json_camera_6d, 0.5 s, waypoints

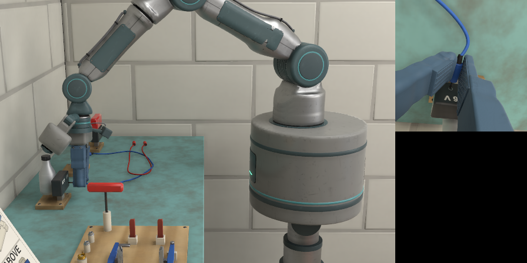R -309 133 1449, 0 99 14, -3 14 -99, 8. Base. Camera 552, 0 -97 -26
{"arm": {"position": [-0.309, 0.133, 1.449], "rotation": [1.000, 0.003, -0.027, -0.027, 0.135, -0.990], "gripper": 0.008}, "base": [0.000, 0.000, 0.000]}

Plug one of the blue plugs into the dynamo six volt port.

{"arm": {"position": [-0.321, 0.133, 1.449], "rotation": [1.000, 0.000, -0.026, -0.026, 0.136, -0.990], "gripper": 0.000}, "base": [0.000, 0.000, 0.000]}
